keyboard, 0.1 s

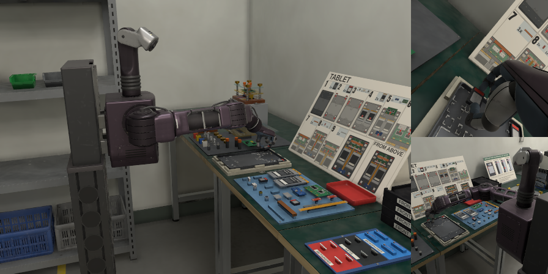R 245 528 1610, 10 99 9, 94 -13 31, 14, tips 15 21 91, 14 57 92, 6 37 54, -8 35 49, -18 35 44. Base. Camera 565, -1 28 96, 100 2 0

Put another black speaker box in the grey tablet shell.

> f4 w2 x14
